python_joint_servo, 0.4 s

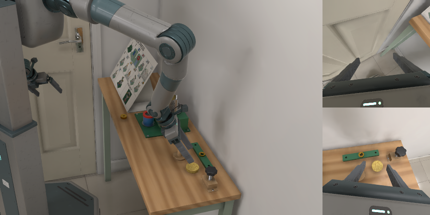R joints 35 86 -111 110 -7 -52 -32, 256 -673 80, 32 -45 -83, -82 -57 0, 80. L joints -31 28 -23 114 -18 -48 -101, 317 283 -11, 58 6 -81, 47 -84 27, 128. Torso joints 930. Base. Camera -865 -1281 1059, 71 48 -52, 59 -81 5
right.servo_j([0.609, 1.497, -1.930, 1.926, -0.116, -0.901, -0.551])
right.gripper.move(0.080)
left.servo_j([-0.548, 0.488, -0.397, 1.992, -0.319, -0.843, -1.760])
left.gripper.move(0.128)
torso.move(0.930)
base.move(0.000, 0.000, 0.000)

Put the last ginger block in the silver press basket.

right.servo_j([0.687, 1.442, -2.043, 1.841, -0.121, -0.874, -0.490])
